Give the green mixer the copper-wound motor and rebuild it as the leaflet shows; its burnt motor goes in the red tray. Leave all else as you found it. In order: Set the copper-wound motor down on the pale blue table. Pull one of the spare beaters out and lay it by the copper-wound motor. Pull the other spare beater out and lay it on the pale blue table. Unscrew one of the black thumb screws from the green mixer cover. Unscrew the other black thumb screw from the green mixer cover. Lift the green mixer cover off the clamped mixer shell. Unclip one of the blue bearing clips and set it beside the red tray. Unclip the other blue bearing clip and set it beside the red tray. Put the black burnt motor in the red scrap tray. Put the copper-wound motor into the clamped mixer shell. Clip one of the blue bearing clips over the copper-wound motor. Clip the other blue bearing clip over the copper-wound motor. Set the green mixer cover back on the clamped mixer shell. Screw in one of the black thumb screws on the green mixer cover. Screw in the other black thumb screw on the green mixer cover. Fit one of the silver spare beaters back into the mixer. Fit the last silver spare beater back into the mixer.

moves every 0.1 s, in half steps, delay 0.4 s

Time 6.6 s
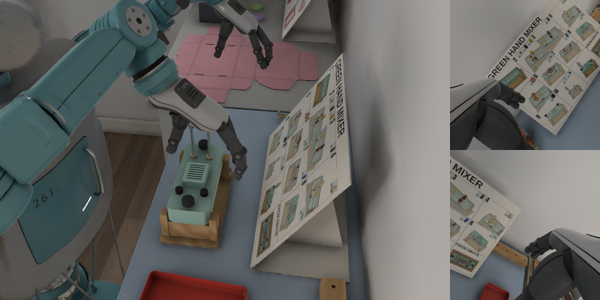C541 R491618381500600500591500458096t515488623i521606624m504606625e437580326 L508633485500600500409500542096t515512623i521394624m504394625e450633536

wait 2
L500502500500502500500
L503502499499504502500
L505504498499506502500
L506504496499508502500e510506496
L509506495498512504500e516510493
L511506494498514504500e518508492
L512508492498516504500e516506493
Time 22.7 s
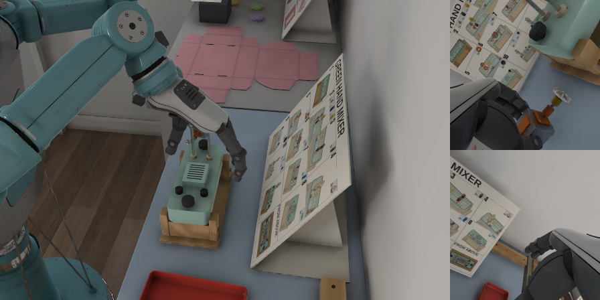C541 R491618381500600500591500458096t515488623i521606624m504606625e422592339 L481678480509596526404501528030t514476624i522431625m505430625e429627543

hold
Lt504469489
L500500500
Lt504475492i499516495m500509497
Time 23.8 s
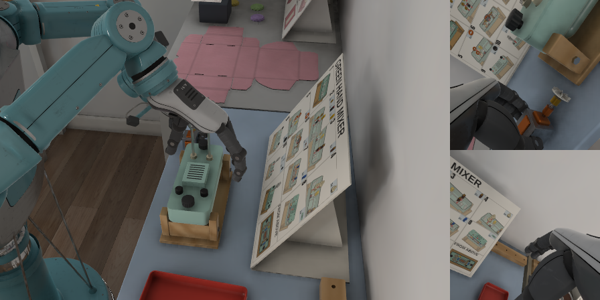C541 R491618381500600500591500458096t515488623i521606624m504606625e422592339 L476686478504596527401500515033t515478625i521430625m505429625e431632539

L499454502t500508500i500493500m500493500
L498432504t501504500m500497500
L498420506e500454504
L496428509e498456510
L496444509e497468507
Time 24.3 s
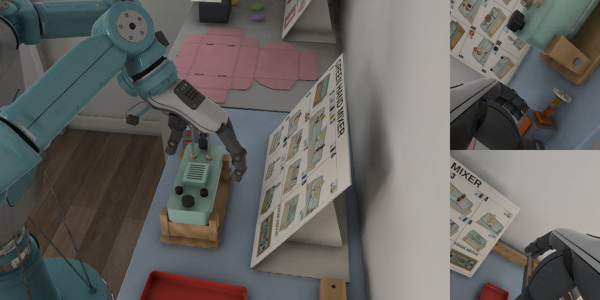C541 R491618381500600500591500458096t515488623i521606624m504606625e422592339 L476684478504596527401500515045t514483625i521424625m505423625e431631539

L500470506
hold
L500500500
hold
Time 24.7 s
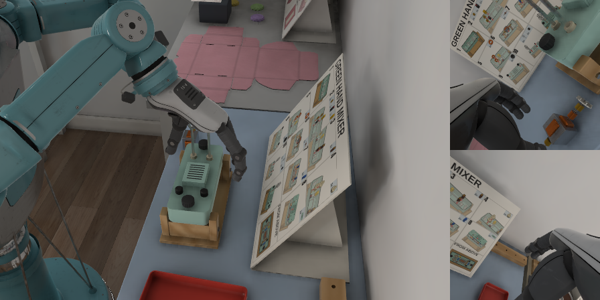C541 R491618381500600500591500458096t515488623i521606624m504606625e422592339 L475669479504596527401500515052t515487625i521420625m505420625e431623541

hold
Lt500502500i499497500m500503499
Lt500509501i498489501m500519490
Lt500518500i496480500m501533470
Lt500521498i495480498m501530461
Lt500515497i496487497m502515464
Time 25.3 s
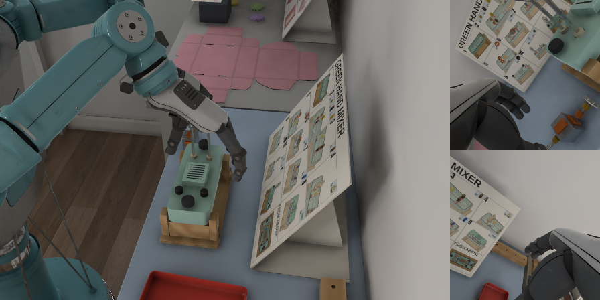C541 R491618381500600500591500458096t515488623i521606624m504606625e422592339 L475665479504596527401500515052t515487625i521420625m505420625e430621541

Lt500508498m501504483
Lm500502493
Lm500500496
hold
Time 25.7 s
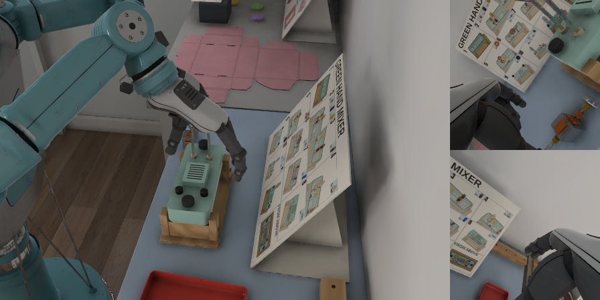C541 R491618381500600500591500458096t515488623i521606624m504606625e422592339 L475665479504596527401500515063t515504625i517400626m505453596e430621541

L500500500498500499500t500492502i500508502
L500496496487496499500t500486502i500513502
L499492491475494498500t500485500i500516497
L501488487462490498500t500488495i500512494
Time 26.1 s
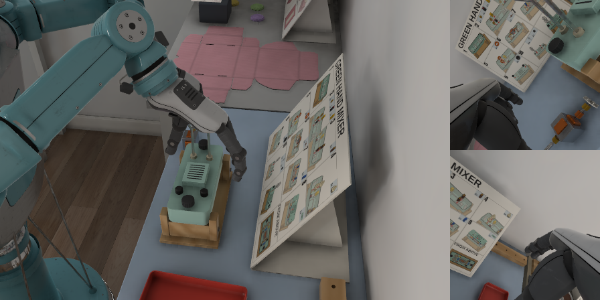C541 R491618381500600500591500458096t515488623i521606624m504606625e422592339 L475665479504596527401500515071t515512623i515394624m506457576e430621541

L500488485452488496500t500490488i500510486
L500486483446486495500t501489484i501511486
L499486480446486495500t501491488i501510490
L499488480445486497500t501489493i501510496e469526535
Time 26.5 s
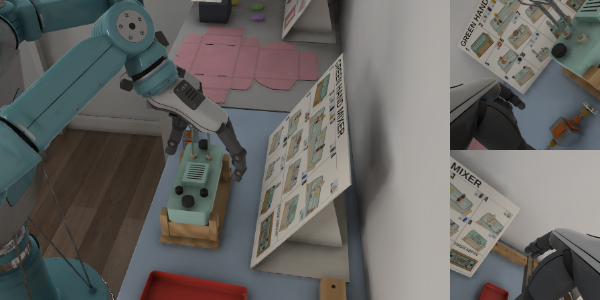C541 R491618381500600500591500458096t515488623i521606624m504606625e422592339 L475664478504598518401502512051t515499625i515409625m506457575e429622543

L499490480445486497500t501490497i501506499e467526534
L501490481446486495500t501490499i501505500
L499490480446486495500t500494500
L499490480446488495500t499502499i500504498m500500499
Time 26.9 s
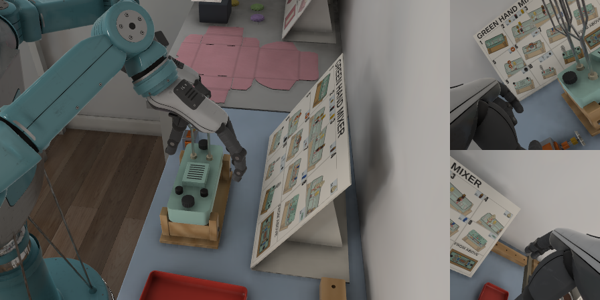C541 R491618381500600500591500458096t515488623i521606624m504606625e422592339 L475662473507598482400507501029t516485609i516424609m506457575e423628551

L500492478446486495500t500504500i500502500
L498492478446486495500t500499500i500502500
L498494478446486495500m500500501
L499494476446486495500
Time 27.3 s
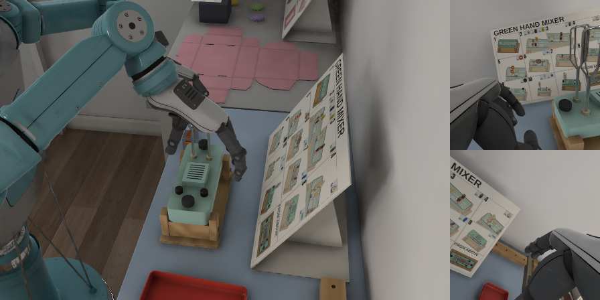C541 R491618381500600500591500458096t515488623i521606624m504606625e422592339 L475659467513583446401507487014t517473607i517431608m506457575e417635557

L500494474446486495500t500494497i501508497m500500499e474568483
L500494474446486495500t500499500i500501500m500499500
L499494471446486495500t500497499i500503499m500500499
L505496461451488498500t500501501i499496501m500500501
